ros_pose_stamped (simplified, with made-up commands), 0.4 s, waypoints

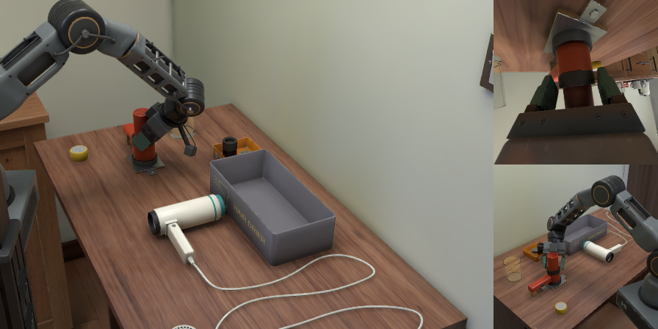R 343 -359 82, 34 58 -74, -86 52 1, 67. Base. Camera -1198 -422 919, 85 -11 -51, -11 -99 3
pose: {position: {x: 0.3429, y: -0.3592, z: 0.0817}, orientation: {x: -0.458, y: 0.813, z: 0.179, w: 0.312}}
gripper: {position: 0.0669}
base: {forward: 0.0000, left: 0.0000, turn_left: 0.000}

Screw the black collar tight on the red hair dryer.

pose: {position: {x: 0.3483, y: -0.3604, z: 0.0813}, orientation: {x: -0.629, y: 0.690, z: 0.244, w: 0.264}}
gripper: {position: 0.0449}
base: {forward: 0.0000, left: 0.0000, turn_left: 0.001}
